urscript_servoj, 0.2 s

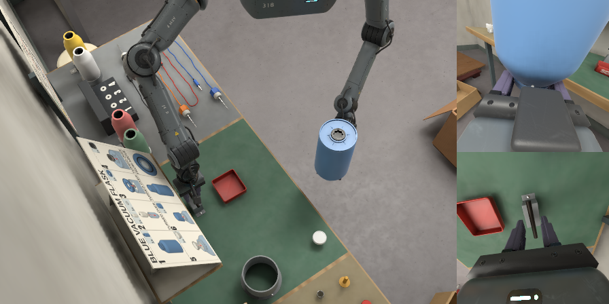R joints 84 42 -122 73 -54 2 -85, 534 -379 99, 3 -6 -100, 49 -87 7, 34. L joints -7 16 -38 70 21 31 19, 461 108 34, 92 -39 0, -39 -92 0, 67. Torso joints 498. Camera 1210 -149 1627, -48 -6 -88, 5 100 -9
servoj([1.4700, 0.7288, -2.1325, 1.2798, -0.9488, 0.0286, -1.4853]) # right
rq_move(164) # right
servoj([-0.1249, 0.2781, -0.6677, 1.2293, 0.3591, 0.5449, 0.3364]) # left
rq_move(72) # left
set_torso([0.498])

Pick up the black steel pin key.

servoj([1.4274, 0.7038, -2.1354, 1.2283, -0.9142, 0.0331, -1.4978]) # right
servoj([-0.1246, 0.2791, -0.6674, 1.2308, 0.3592, 0.5455, 0.3367]) # left
rq_move(95) # left
